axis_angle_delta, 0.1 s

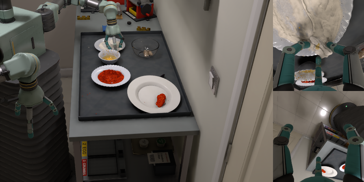R 416 -320 229, 0 0 -100, -50 86 0, 142, tips 0 -82 147, 71 41 147, -71 41 147. L 230 603 32, 19 -9 -98, 45 90 0, 53, tips 0 34 147, 30 -17 147, -29 -17 146. Base. Camera 1189 -1067 1108, -35 73 -59, 89 46 3

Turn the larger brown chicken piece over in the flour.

right position: 0.0 0.0 0.0; rotation: 0.98 0.19 0.02 0.1; thumb: 0.0 -0.1 0.0
left position: 0.4 -0.3 1.4; rotation: 0.39 0.92 0.00 2.7; gripper: 5.2; thumb: 0.0 0.1 0.0; index: 0.0 0.0 -0.1; middle: 0.0 0.0 0.0
base: 0.0 0.0 0.0
